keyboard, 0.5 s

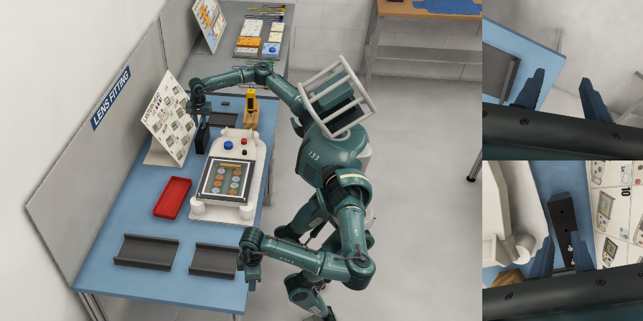R -214 1215 1561, -1 100 0, -99 0 15, 24. L 8 1190 727, -1 100 1, 8 1 -100, 50. Base. Camera 1364, -1 68 73, 100 2 0

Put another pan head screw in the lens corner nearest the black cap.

R> a1 f19 w38
